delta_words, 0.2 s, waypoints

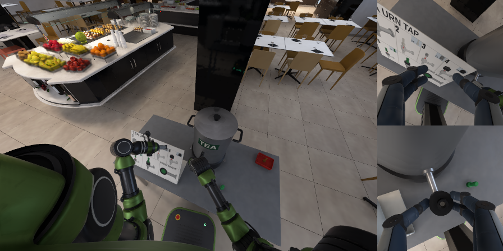R 80 819 300, 34 93 14, 77 -20 -60, 36, tips 0 -27 144, 12 26 146, -12 25 146. L -173 651 348, 15 90 41, 98 -19 5, 47, tips 0 33 145, 12 -32 147, -12 -32 147. Base. Camera 991, 0 78 63, 100 0 0

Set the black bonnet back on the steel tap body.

R down 1 away 1 tipaway 1 cw 17 close 15t500529488i500475491m500476491 L right 0 open 1t500500501i500500500m500500500 B500500500
